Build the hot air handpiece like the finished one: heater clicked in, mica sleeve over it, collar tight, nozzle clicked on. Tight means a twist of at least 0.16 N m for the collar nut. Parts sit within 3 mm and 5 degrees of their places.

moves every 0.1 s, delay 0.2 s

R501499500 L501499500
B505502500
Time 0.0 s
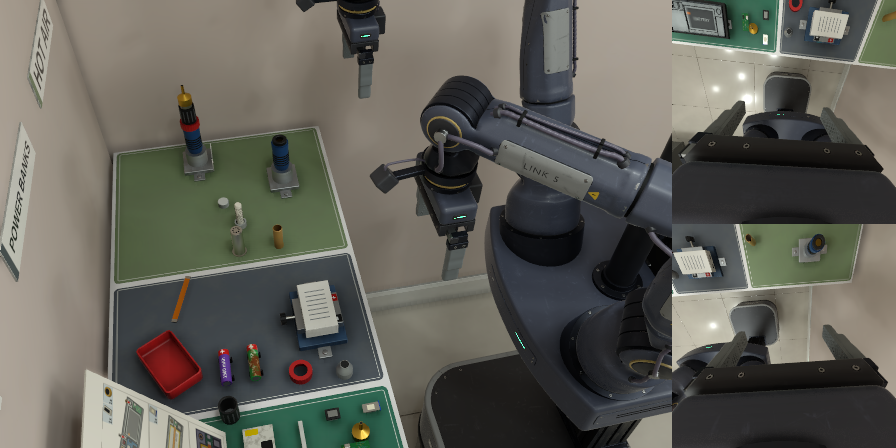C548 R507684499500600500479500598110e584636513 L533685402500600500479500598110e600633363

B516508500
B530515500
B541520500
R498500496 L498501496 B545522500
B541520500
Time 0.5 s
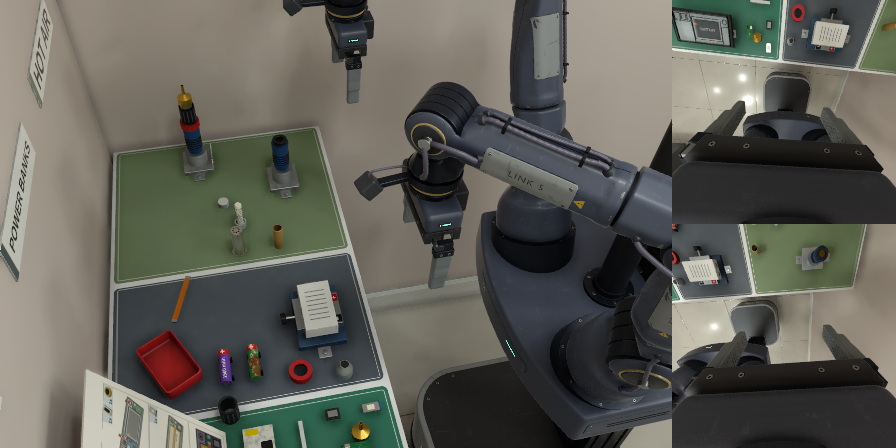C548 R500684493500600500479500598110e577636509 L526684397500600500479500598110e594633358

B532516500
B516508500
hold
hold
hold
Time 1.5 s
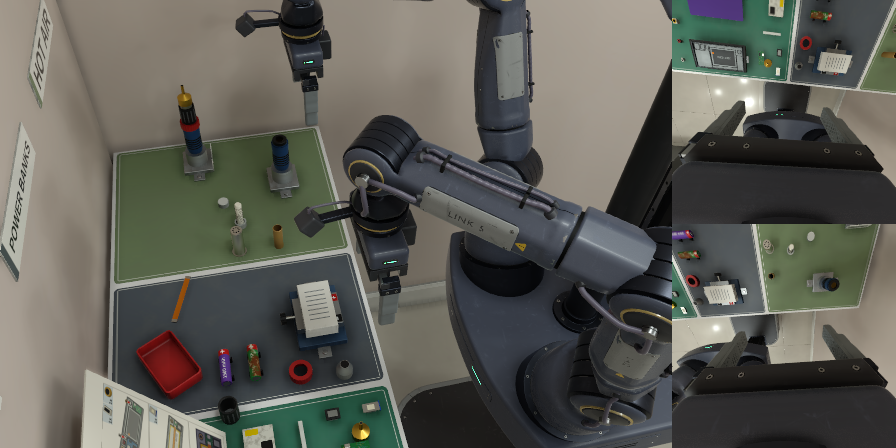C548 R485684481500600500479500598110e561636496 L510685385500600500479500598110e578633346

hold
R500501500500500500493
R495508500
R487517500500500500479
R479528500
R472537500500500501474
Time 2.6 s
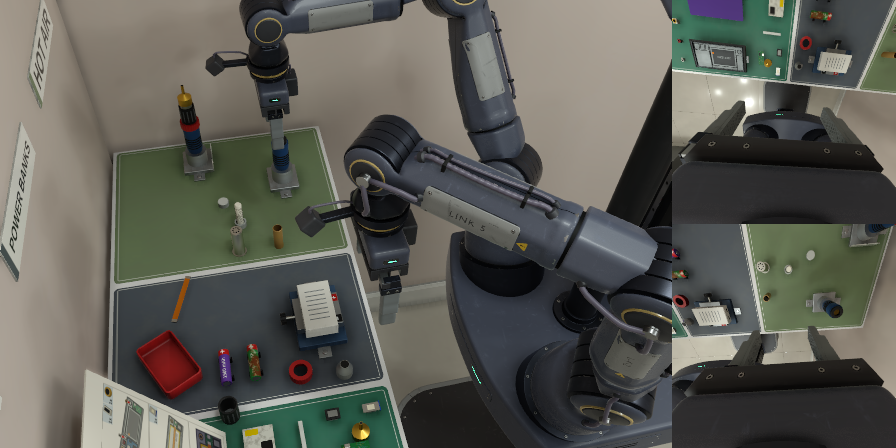C548 R467707482501600500479500598060e540646503 L511685385500600500479500598110e578633346

R471541500500500501491e467526506
R476539500
R481540501500500501497
R488538500
R493535500
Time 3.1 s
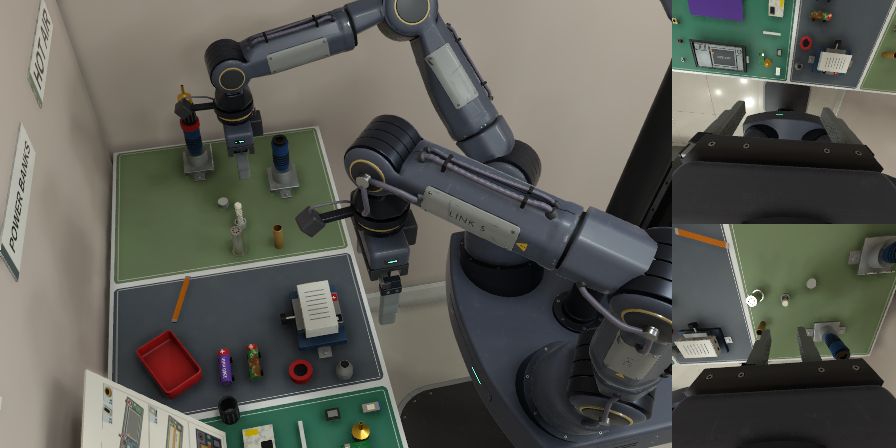C548 R453728483500600500479501598038e527656505 L511685385500600500479500598110e578633346

R497529499
R500523500
R501512500
hold
hold
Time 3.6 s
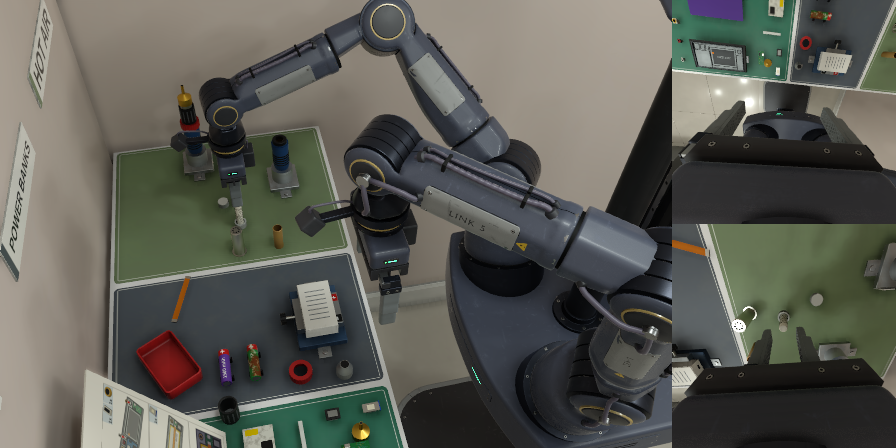C548 R448746483500600500479500598035e520663506 L511685385500600500479500598110e578633346

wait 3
R502498498
hold
R502498499
hold
hold
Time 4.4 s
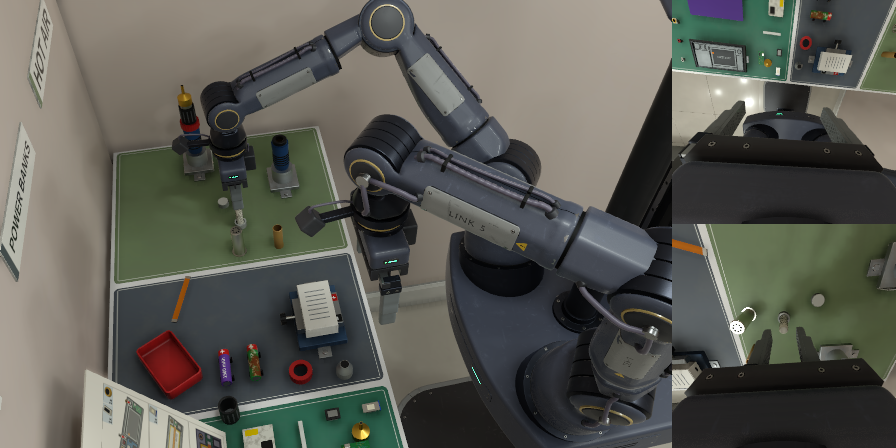C548 R449747482500600500479500598035e520663506 L511685385500600500479500598110e578633346

R500506499500500500497
R499513499501500500494
R500518499e492511503
R501519499500500500492
R501518500
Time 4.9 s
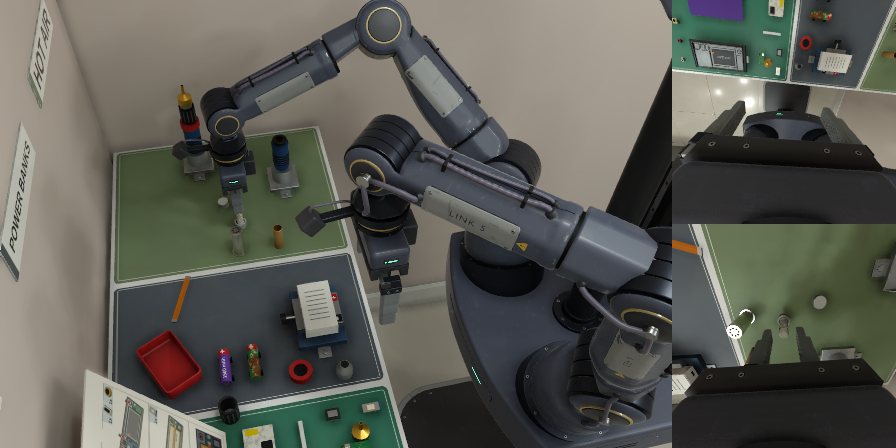C548 R448751482500600500479500598029e519664506 L511685385500600500479500598110e578633346

R500513500
R501507500
hold
hold
R501498499500500500474
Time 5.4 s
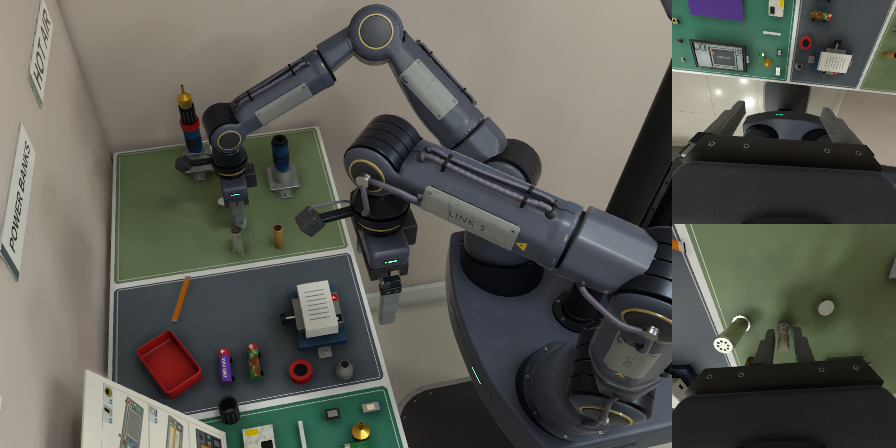C548 R448758482500600500479500598026e516669507 L511685385500600500479500598110e578632346

hold
hold
hold
hold
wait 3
R501498500
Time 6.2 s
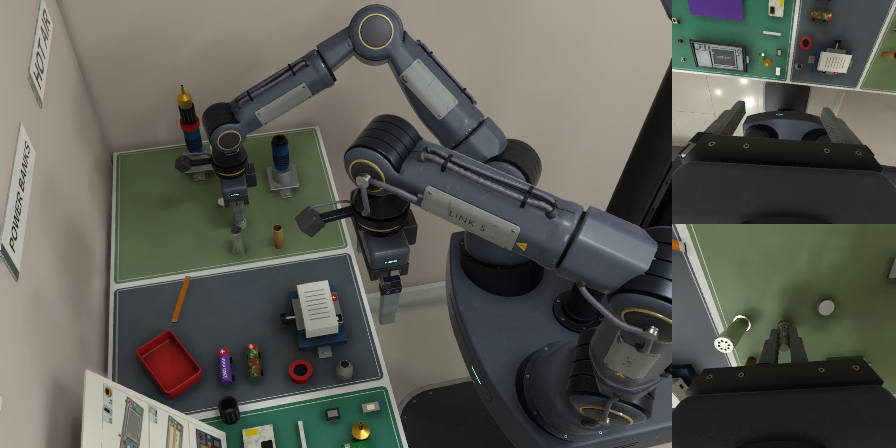C548 R448758482500600500479500598014e516668507 L511685385500600500479500598110e578632346

R501491500
R502481500
R504470504
R508463510
R514464519
R518468528
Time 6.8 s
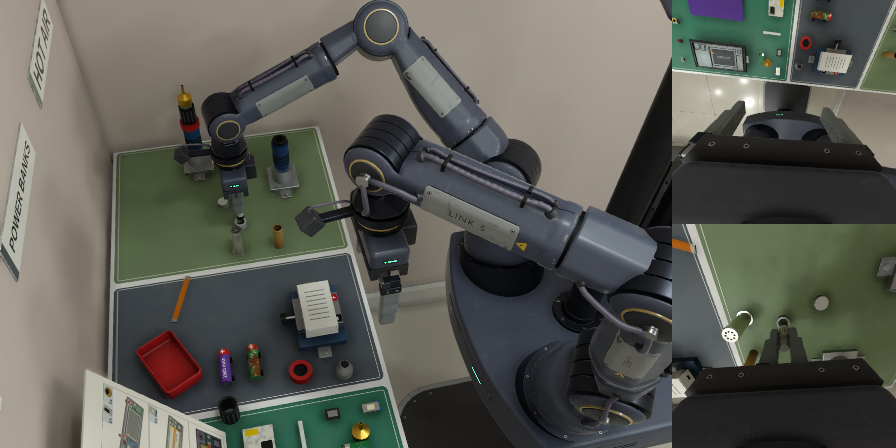C548 R449750483500600500479500598014e519665507 L511685385500600500479500598110e578632346

R521470533
R522471534
R522472533e527487507
R522472534
R522474534
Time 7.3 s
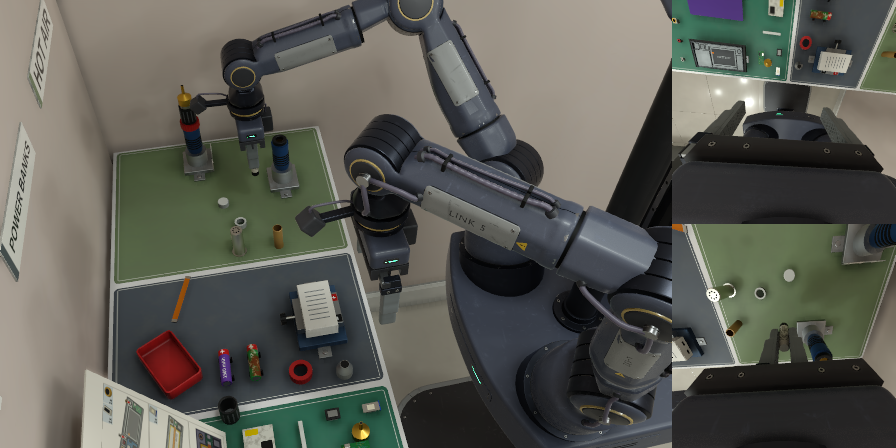C548 R458733498500600500479500598014e533654510 L511685385500600500479500598110e578632346

R520479531
R514495521
R507509510
R503510503
hold
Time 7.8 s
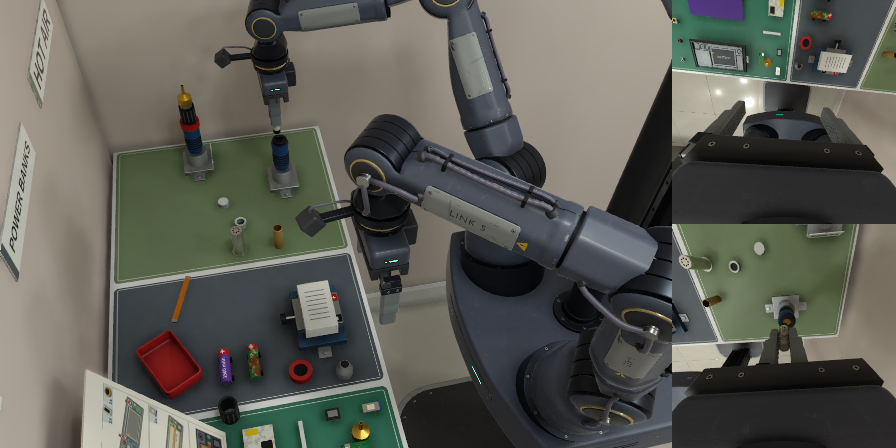C548 R468723515500600500479500598014e545649511 L511685385500600500479500598110e578633346

hold
hold
R501501499
R501504499
R501506499
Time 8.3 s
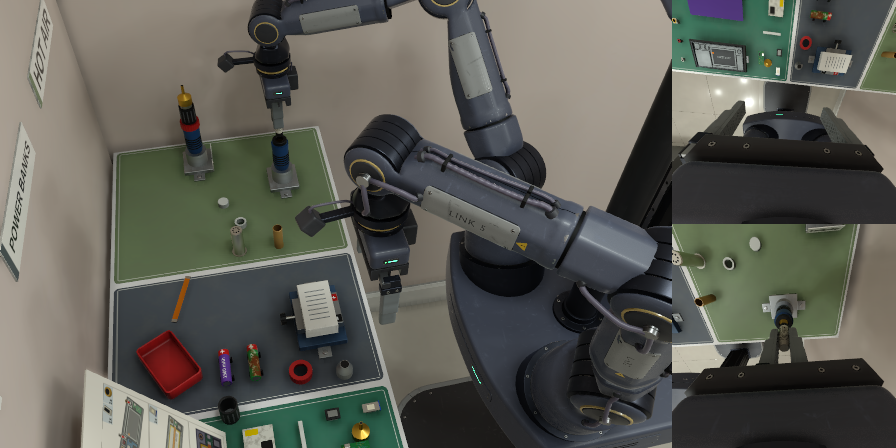C548 R469725516500600500479500598014e545649512 L511685385500600500479500598110e578633346

R501506499
R501507499
R501507499
R502507500
R501508500
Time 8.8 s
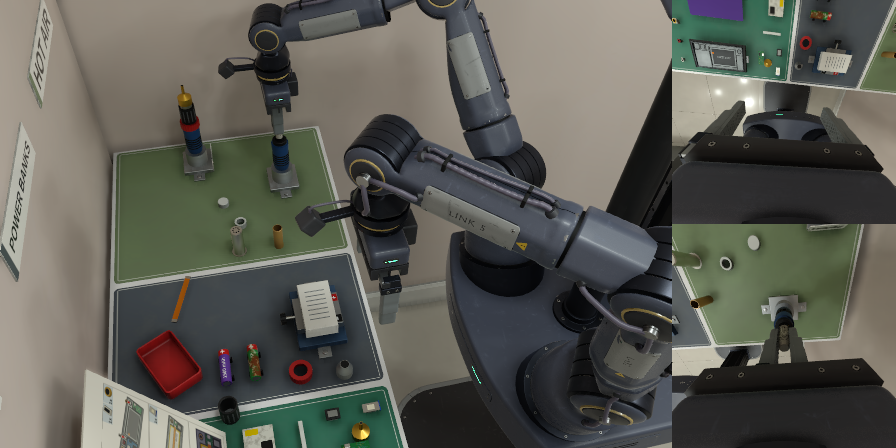C548 R468730516500600500479500598014e544650512 L511685385500600500479500598110e578633346

R501511500
R501513500
R502514500
hold
hold
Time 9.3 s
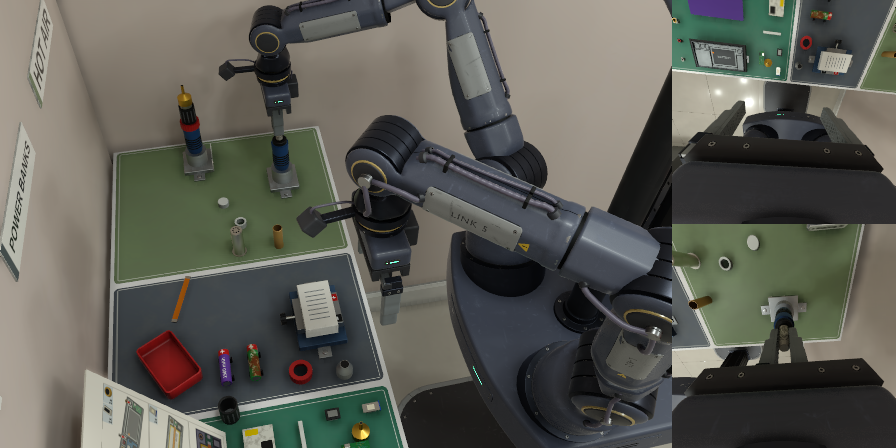C548 R468730516500600500479500598014e544650512 L511685385500600500479500598110e578632346

R502505500
R502498500
R502496499
hold
hold
hold
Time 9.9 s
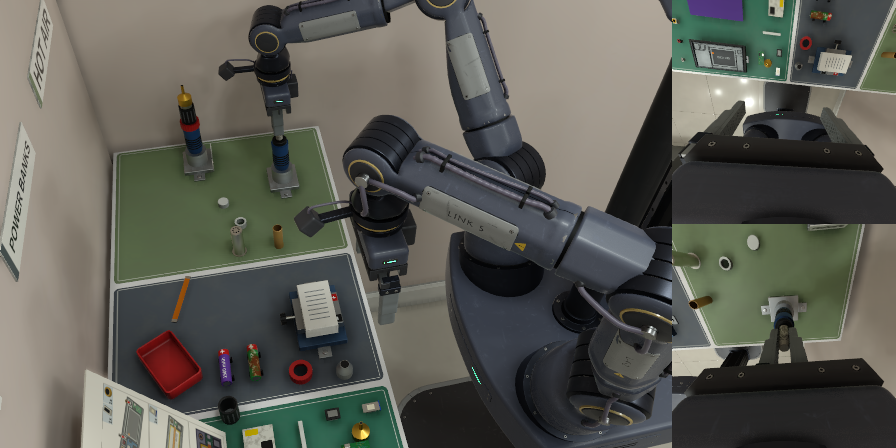C548 R468730516500600500479500598014e544650512 L510685385500600500479500598110e578633346

R501496499500500500517
hold
hold
hold
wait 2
R502498500
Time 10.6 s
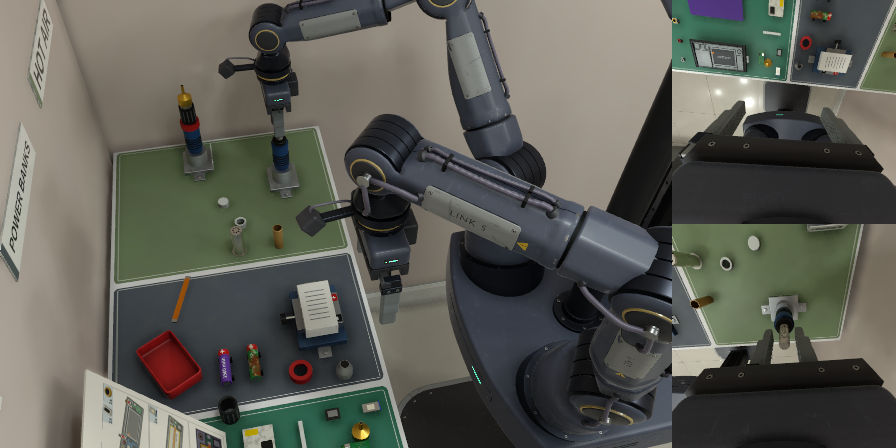C548 R468729515500600500479500598031e544650512 L511685385500600500479500598110e578633346

R502490500
R502479499
R501471495
R501468488500500500503
R502480473e502495494
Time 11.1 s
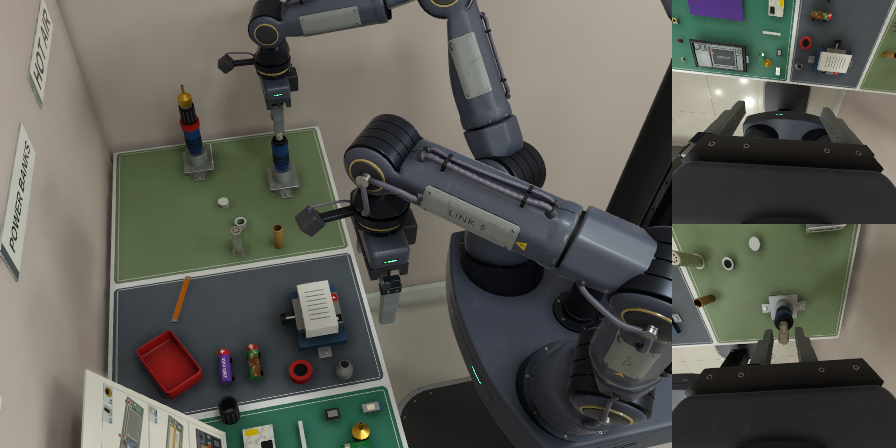C548 R469725516500600500479500598031e545649511 L511685385500600500479500598110e578633346

R502497459500500500504e499497495
R502508452
R502512451
R502515452
R502516453500500500503
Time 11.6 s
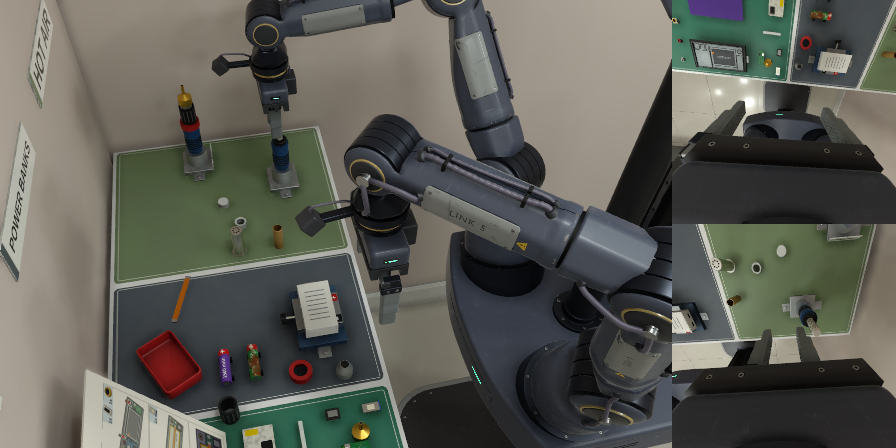C548 R469719497500600500479500598035e545646506 L511685385500600500479500598110e578633346

R502519457
R502523462
R502528471e482510501
R502532478
R501533486
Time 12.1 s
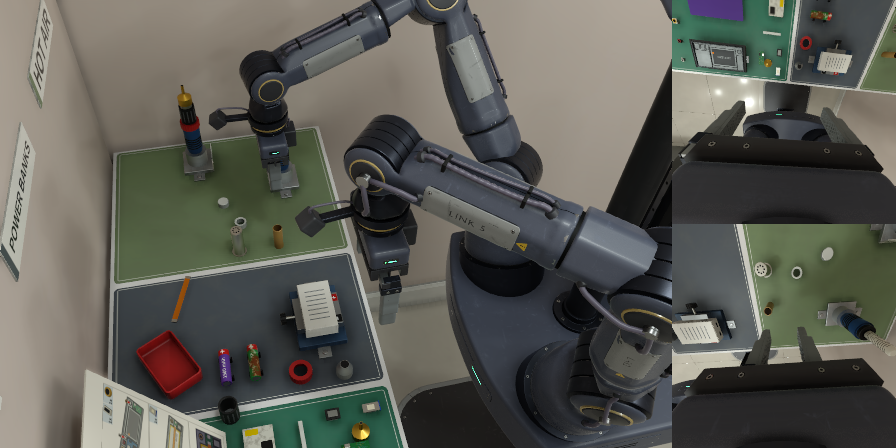C548 R469729475500600501479500598038e538647504 L511685385500600500479500598110e578633346

R501533492
R501528497
R501522499
R501511500
hold
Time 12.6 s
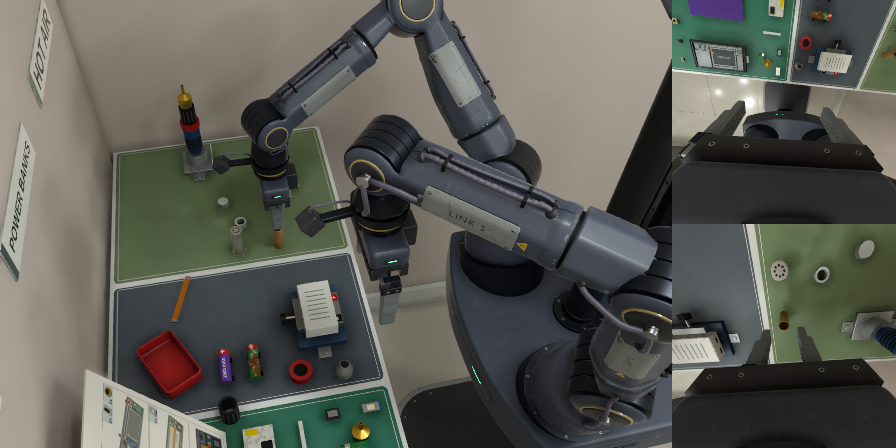C548 R469746469500600500479500598038e529653505 L511685385500600500479500598110e578632346

hold
hold
R501509499500500500497
R501519499500500500493
R501523500
